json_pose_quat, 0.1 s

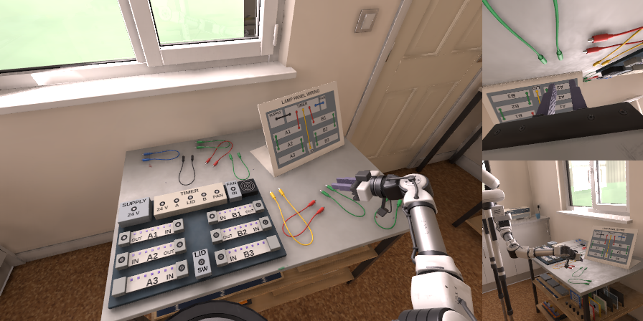R 634 -493 83, 72 39 -58, -48 88 0, 26. Base. Camera 249 -23 672, 70 -20 -69, -28 -96 0
{"arm": {"position": [0.634, -0.493, 0.083], "rotation": [0.445, -0.217, 0.861, 0.115], "gripper": 0.026}, "base": [0.000, 0.000, 0.000]}

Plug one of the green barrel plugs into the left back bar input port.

{"arm": {"position": [0.641, -0.509, 0.067], "rotation": [0.450, -0.211, 0.861, 0.109]}}
